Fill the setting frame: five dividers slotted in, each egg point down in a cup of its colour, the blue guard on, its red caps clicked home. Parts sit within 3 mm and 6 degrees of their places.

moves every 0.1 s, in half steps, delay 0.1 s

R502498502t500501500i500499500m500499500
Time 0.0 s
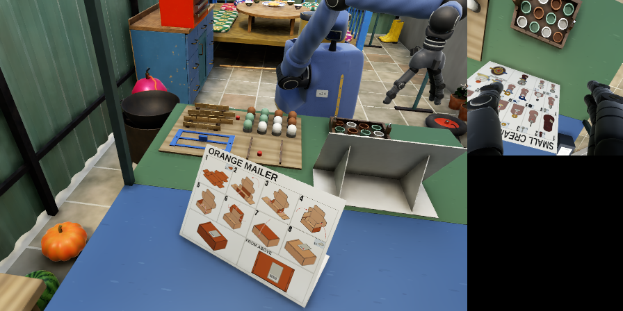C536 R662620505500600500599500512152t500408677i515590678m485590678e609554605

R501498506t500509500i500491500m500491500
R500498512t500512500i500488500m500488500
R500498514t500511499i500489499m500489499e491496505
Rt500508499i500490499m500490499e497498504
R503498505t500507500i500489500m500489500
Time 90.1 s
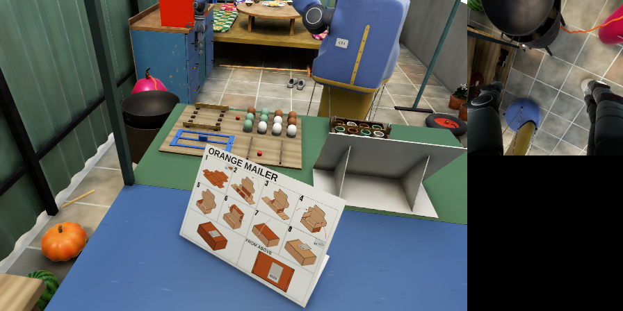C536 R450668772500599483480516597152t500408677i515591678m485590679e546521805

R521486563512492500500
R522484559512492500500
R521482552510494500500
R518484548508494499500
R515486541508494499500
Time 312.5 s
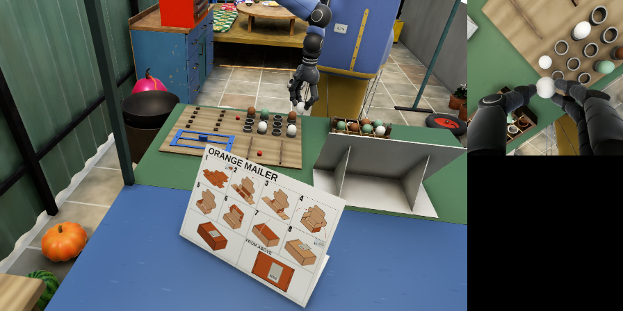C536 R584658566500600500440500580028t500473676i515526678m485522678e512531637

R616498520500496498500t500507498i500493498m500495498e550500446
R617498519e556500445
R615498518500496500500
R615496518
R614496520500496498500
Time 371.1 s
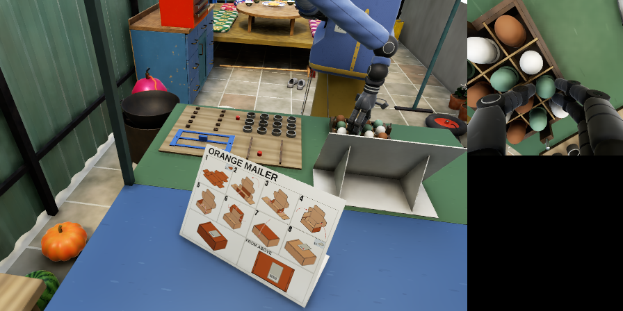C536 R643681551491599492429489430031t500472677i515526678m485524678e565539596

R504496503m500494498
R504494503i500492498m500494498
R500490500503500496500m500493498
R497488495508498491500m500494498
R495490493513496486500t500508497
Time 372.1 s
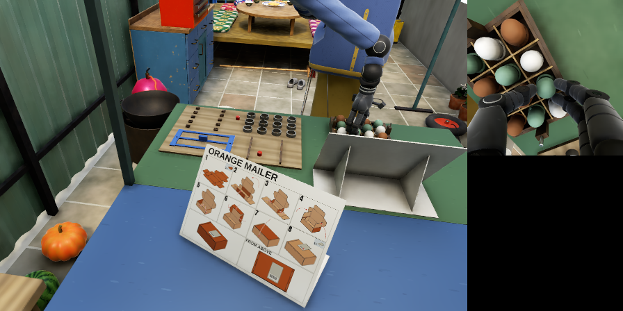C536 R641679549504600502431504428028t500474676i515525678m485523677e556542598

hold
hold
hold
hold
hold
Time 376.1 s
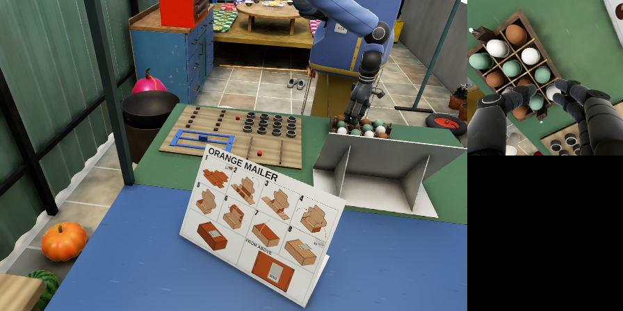C536 R636667550504600502426504433030t500473676i515526678m485525678e552534603

R417490498500536502500t500505499i500496499m500496499
R413496499500538502500t500501500i500499500m500498499e439506536
R413498499500538502500t500505499i500496499m500495499e441506536
R413498497500538502500t500500501i500499500m500499500
R413498497499540504500t500504499i500497499m500497499
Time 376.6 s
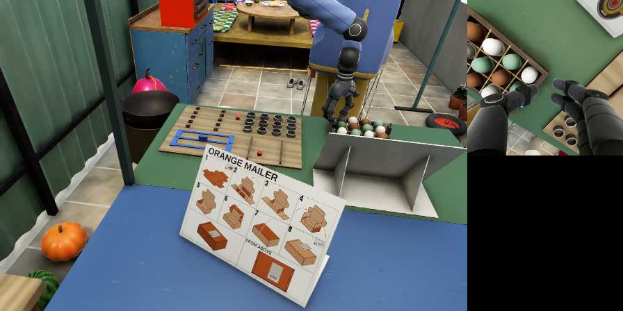C536 R613665548503600500408503461022t500477676i515522677m485521677e536534613

R413498499499540504500t500499501i500501501m500502501
R413498499500538502500
R413498499500538502500t500498501
R413498497500538502500
R413498497501538504500t500499500m500501500e464508530
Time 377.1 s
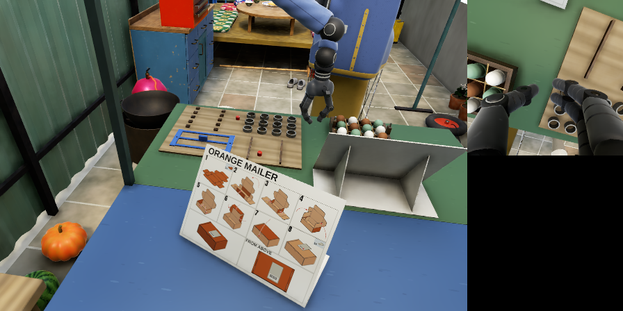C536 R590665547502600499400502495023t500477677i515523678m485522678e522538622

R413498499501538504500e466506531
R415496499500538502500e464512532
R413496497500538502500e464514532
R411498499502538502500e468514529
R413498497501538504500
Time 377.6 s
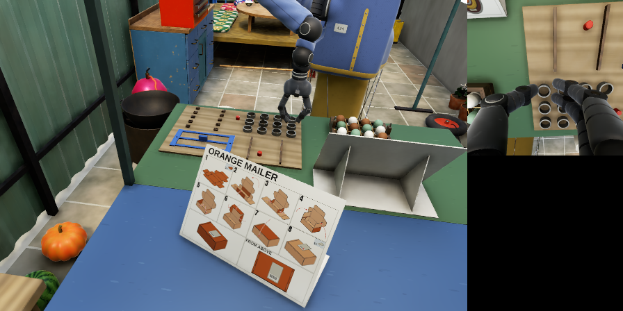C536 R564665546500600500405500533024t500476677i515523678m485522678e510540633

R413498499501538504500
R415496497500538502500
R413498499500540502500
R413498499502538502500
R413498497502538502500
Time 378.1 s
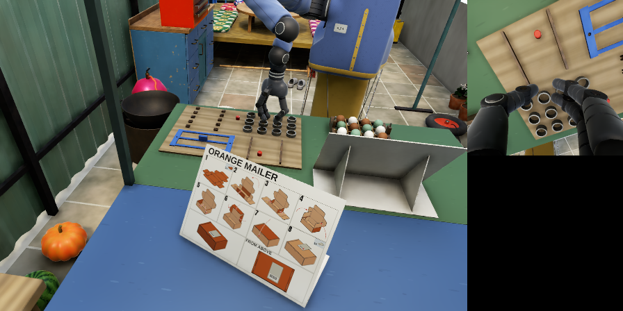C536 R543665545499600501421499561024t500476677i515523678m485522678e504543639

R415498497502538502500e485512514
R413498499502538502500
R413496499502538502500
R413496499502538502500
R413496497502538502500
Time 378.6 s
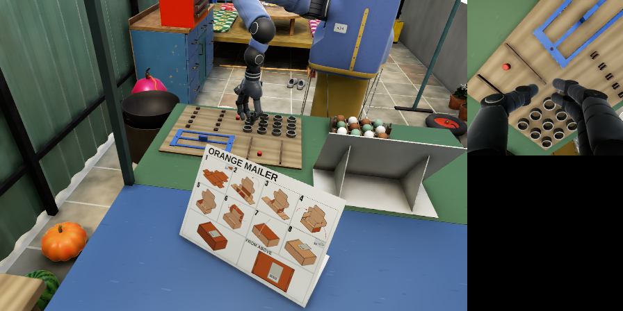C536 R519666544499600503446497584024t500476677i515523678m485522678e499546644

R413496497502538502500
R413498497502538502500
R413498499502540502500
R413498499502538502500e502518490
R413500497502538502500e507516485
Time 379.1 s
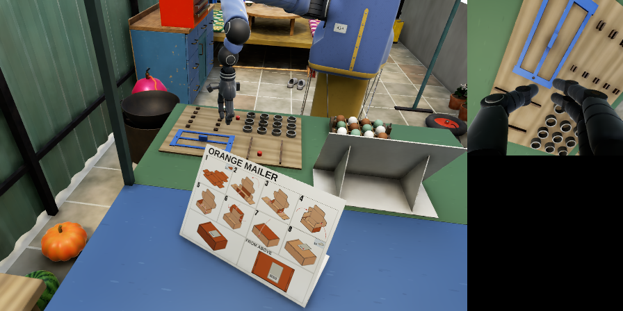C536 R496666543500600505479495598024t500476677i515523678m485522678e497551645

R415506497502538502500e505530481
R423522499502536502500e506540475
R437536501502534502500
R458544499500526502500
R476546500500518502500
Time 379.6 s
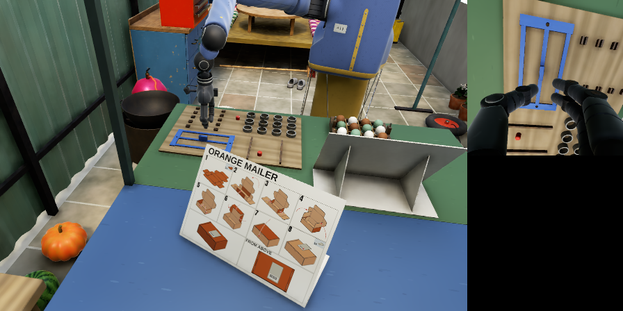C536 R476672542502600507511493599024t500476677i515523678m485522678e498557641

R492536501
R500522502500504502500
R504508501
hold
hold
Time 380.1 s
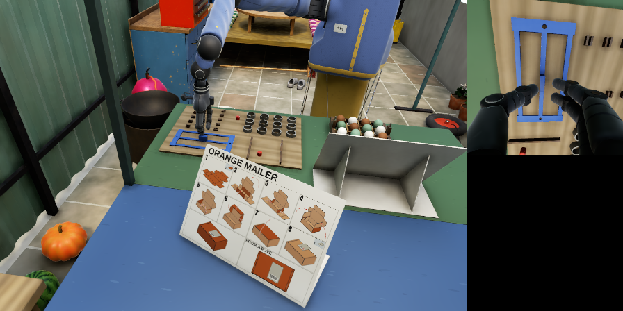C536 R473679542502600507517493598024t500476677i515523678m485522678e498563640

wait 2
R502504500500498500500
R503512496
R503522496500498500500
R503528496
R502530498500498502500
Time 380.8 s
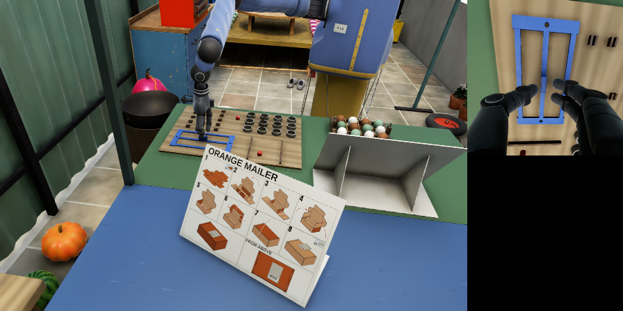C536 R473683541502600507516493599024t500476677i515523678m485522678e498566638

R504526501
R504520503
R502512502
R502504500
hold
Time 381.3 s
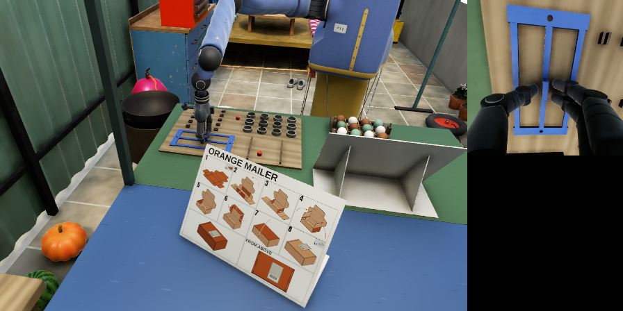C536 R473689541501600507515493599024t500476677i515523678m485522678e498569637

hold
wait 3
R504494503
hold
hold
hold
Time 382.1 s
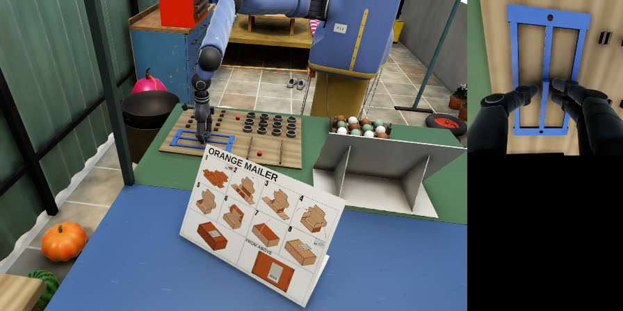C536 R473689541501600507515493599024t500476677i515523678m485522678e498569637

Rt500504500i500495500m500495500
Rt500505500
Rt500505500i500494500m500495500
Rt500505500i500494500m500494500
Rt500505500i500494500m500495500
Rt500505500i500494500m500494500
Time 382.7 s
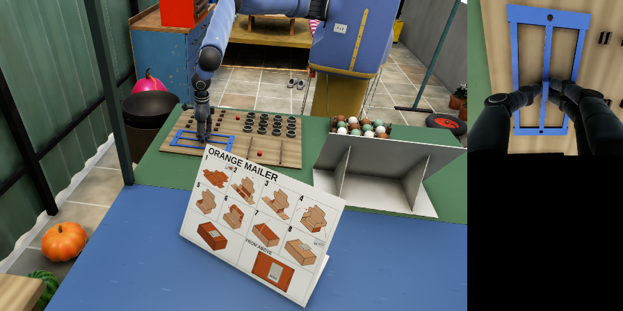C536 R473690541501600507515493599013t500482677i515517678m485517678e498569637

Rt500501500i500499500m500499500
Rt500510495i500492496m500492496
Rt500520490i500484492m500484492
Rt500527486i500478490m500479490
R502492502
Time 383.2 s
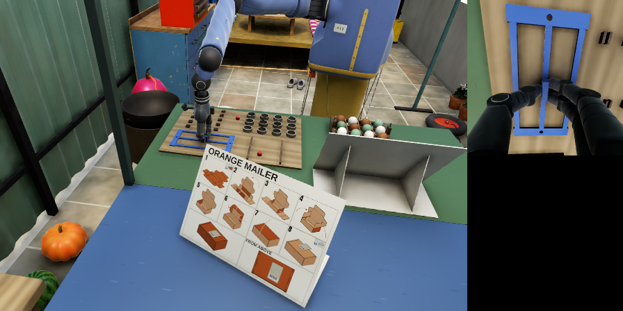C536 R473690541501600507515493599006t500485676i515513678m485513678e498569637

R504480503
R504462503
R504438501
R506418501
R524404504
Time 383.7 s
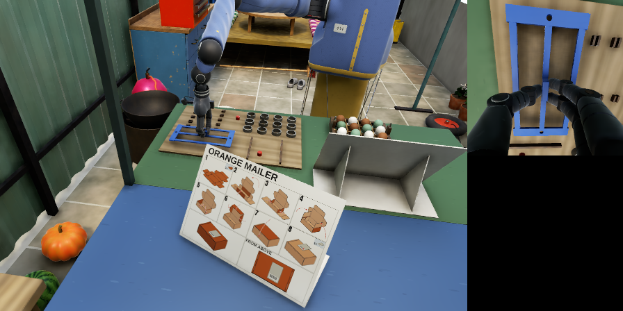C536 R473679541501600506515494599005t500485676i515513678m485513678e498563639

R548404506e511436504
R578428510e511438506
R600454511e507456507
R611480514502502498500e501484506
R616492512e502492502
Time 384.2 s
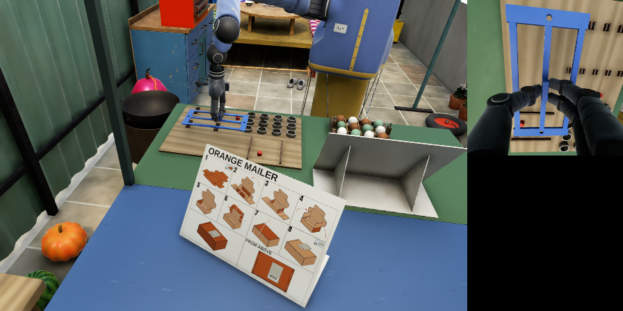C536 R490663543500600506515494599005t500485676i515513678m485513678e498550644

R618500513e511480494
R618498513e516474491
R620496513e512486490
R620498513e508500487
R618498513e511502484
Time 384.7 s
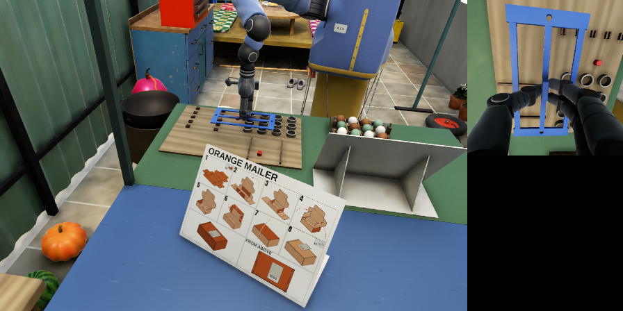C536 R520663547500600507516493599005t500485676i515513678m485513678e500544644

R616498512500502498500e514504478
R618496513e517504475
R618496513e519504471
R618498513e522506467
R618498513e529500464
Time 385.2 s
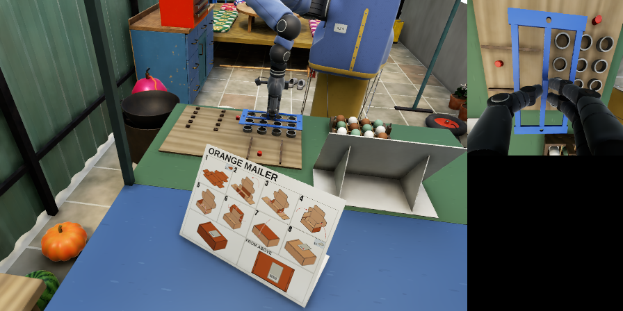C536 R553663550501600506517494598005t500485676i515513678m485513678e506543637

R616496512e541476463
R616496512e548470460
R618494513500502498500e544484459
R618496513
R614498512
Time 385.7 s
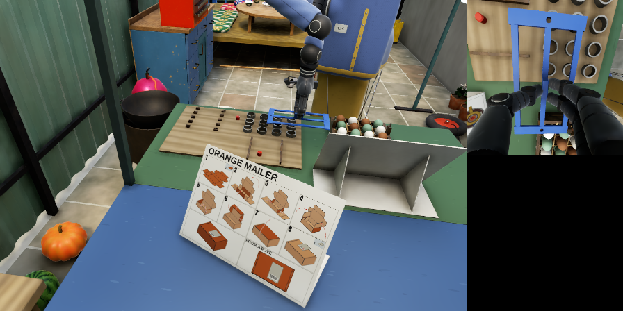C536 R583663554501600506518494598005t500485676i515513678m485513678e517538627

R614498512
R616496512
R618496513e555504451
R618496513e559502452
R618496513e561504452
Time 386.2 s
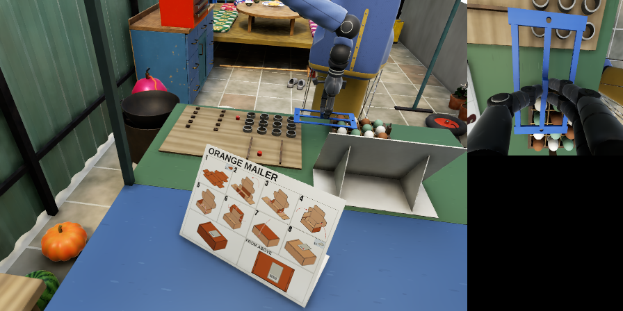C536 R612663557501600506518494598005t500485676i515513678m485513678e531538614

R615498514500502498500e561510452
R614498512e565510453
R610498511
R603498512
R587498511
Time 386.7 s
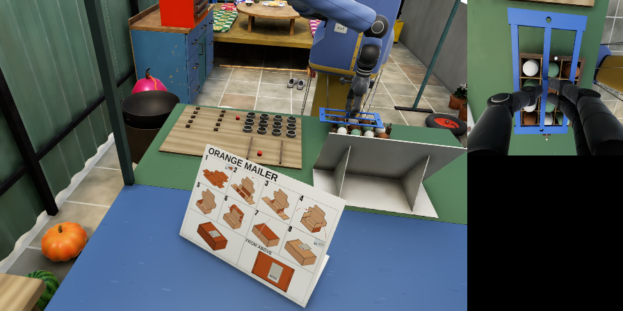C536 R641663560502600506518493598005t500485676i515513678m485513678e549539602

R570500508
R544502506
R524506504
R510504502500500500500
hold
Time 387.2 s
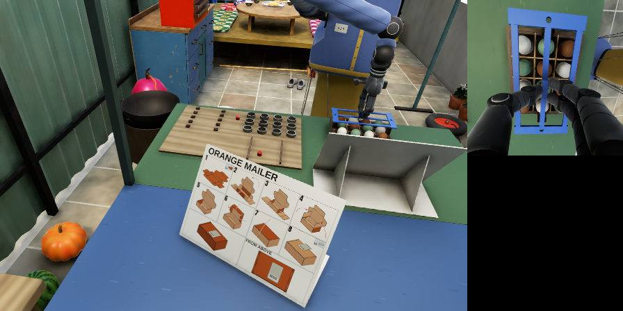C536 R651664561502600507518493598005t500485676i515513678m485513678e556541598

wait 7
R502498500
hold
hold
hold
R508502501500502502500
R511506504499502504500
R511506504
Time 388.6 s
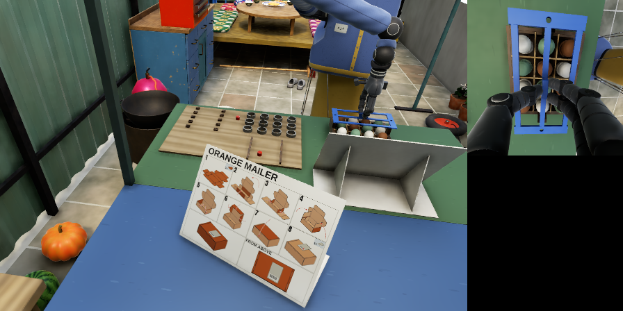C536 R651665561501600507519493598005t500485676i515513678m485513678e557541598

R508504501499500504500
R504504501
R502506500
R502508502
R502508502
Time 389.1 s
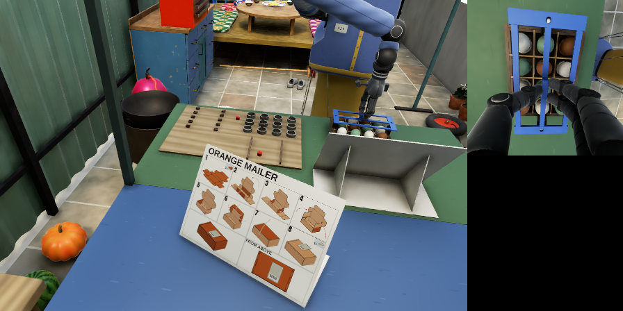C536 R652667562499600506519494598005t500485676i515513678m485513678e560542596

R504504501
hold
hold
hold
hold
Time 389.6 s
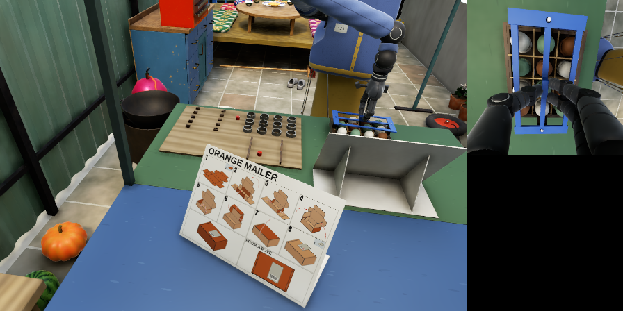C536 R652668562499600506519494598005t500485676i515513678m485513678e560543596

R502502502
R502506502
R502510502
R504508501
R504506501e502504498
R502502500e500502500
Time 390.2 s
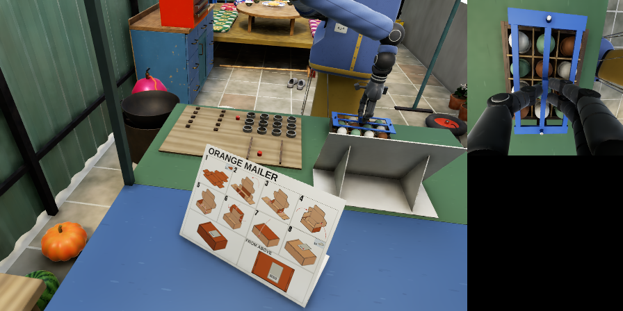C536 R652670562499600506519494598005t500485676i515513678m485513678e560545596

R502500502e498502500
Re496504499
hold
hold
Rt500513494i500489495m500490496
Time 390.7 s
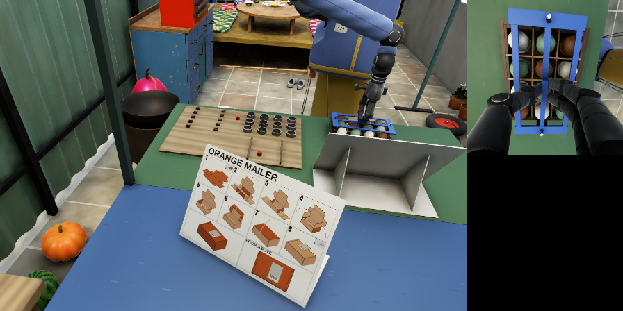C536 R652671562499600506519494598005t500485676i515513678m485513678e560544596

R502498500t500499500i500499500m500499500
R502496500t500499500i500501500m500501500
R502494500t500498500i500503500m500503500
R504482501t500497500i500504500m500504500
R500470500t500493500i500508500m500507500
R483462495500502500500t500494500
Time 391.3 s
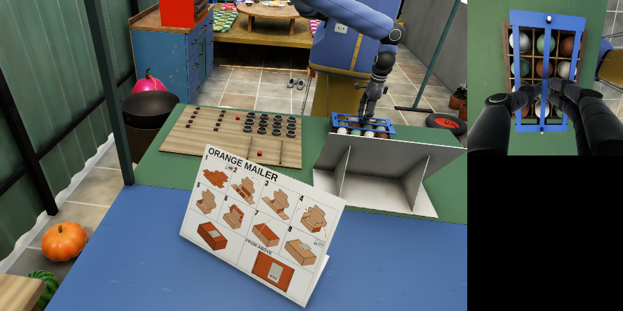C536 R652668562499600506519494598015t500480676i515518678m485518678e560542596

R462464487500506500500
R431476476500514500500i500502500m500502500e448486529
R410490470500522500500
R398496466500524500500
R396498465498524500500
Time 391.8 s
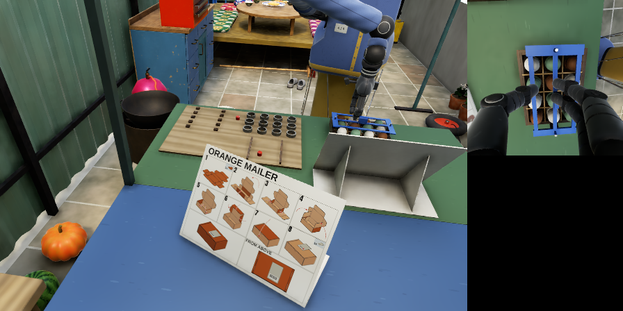C536 R633663555500600506533494594024t500476676i515523678m485522678e546540604

R398498466498526500500
R400498466498526502500
R401498464498526502500e452504532
R399498464498524502500
R396496465498524502500
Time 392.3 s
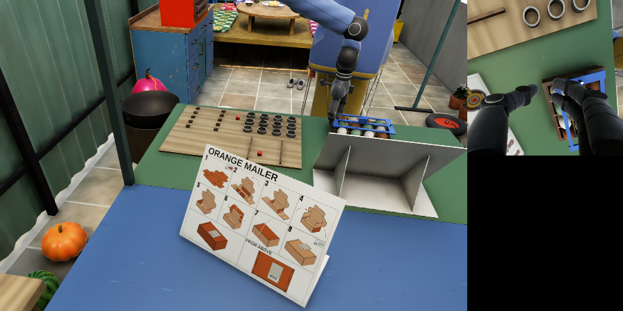C536 R609663546502600505552495586024t500476676i515523678m485522678e533542611

R398498466498526502500
R398498466498526502500
R399498464497526504500
R399496464497524504500e474508520
R401496464498524502500e476508518
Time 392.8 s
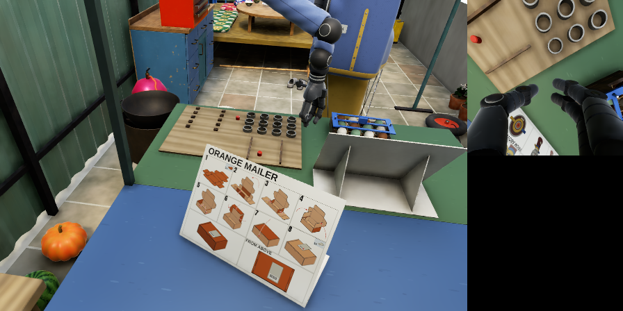C536 R582663536502600503570496572024t500476676i515523678m485522678e522544619

R398496466498526502500e479510517
R398498466497526504500
R400498466497524504500
R401498464498524502500
R400508466498526502500
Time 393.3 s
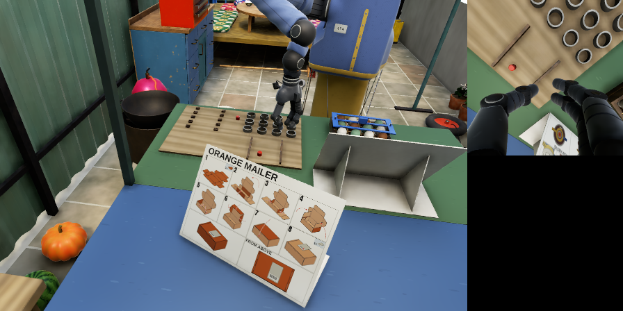C536 R552663526502600501585498552024t500476676i515523678m485522678e515547624

R404520467497526504500
R421542474497524504500
R443558480499520504500e501546484
R468566488499516504500e503546482
R489556494497510504500e502538486
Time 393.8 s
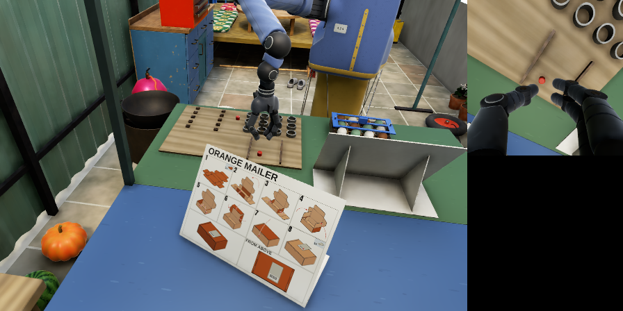C536 R534673519501600501593499536024t500476676i515523678m485522678e514555623

R500540500498506502500
R502522502
R504508501
R504502501
hold
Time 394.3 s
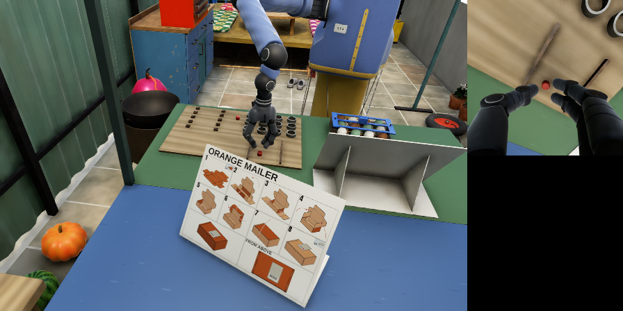C536 R533681518500600500595500532024t500476676i515523678m485522678e514560622

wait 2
R505506497
R507516493500498500500
R507526493
R503530496
R502526498
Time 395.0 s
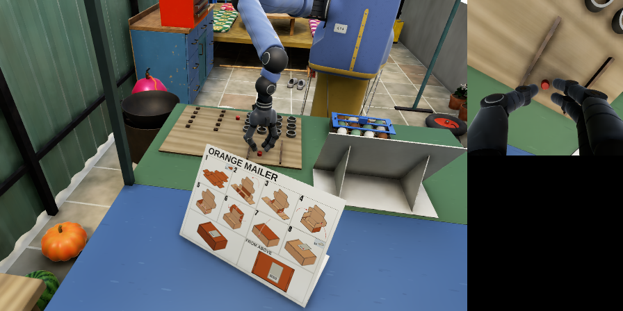C536 R534685517501600500594500533024t500476676i515523678m485522678e515563620

R502518500
R504508501
hold
hold
R502496502
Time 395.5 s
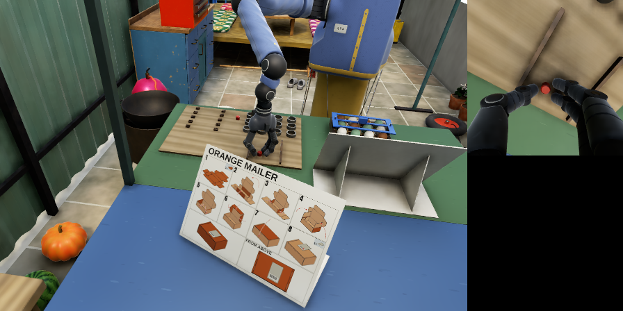C536 R534690517501600500594500533024t500476676i515523678m485522678e515566619

hold
hold
hold
R502494502
hold
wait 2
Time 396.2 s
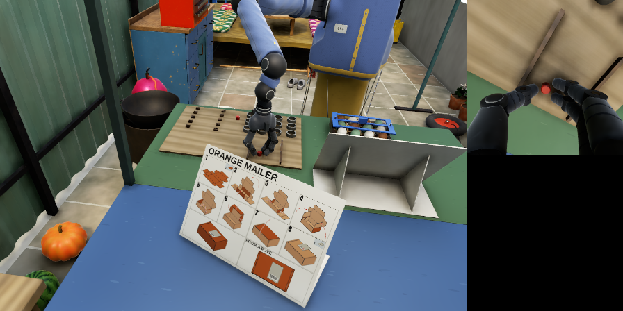C536 R533689517501600500594500533024t500476676i515523678m485522678e515565619

R502498500t500504500i500495500m500496500
Ri500494500m500495500
Rt500504500m500495500
Rt500504500i500494500m500495500
Rt500504500i500494500m500495500
Rt500504500i500494500m500495500
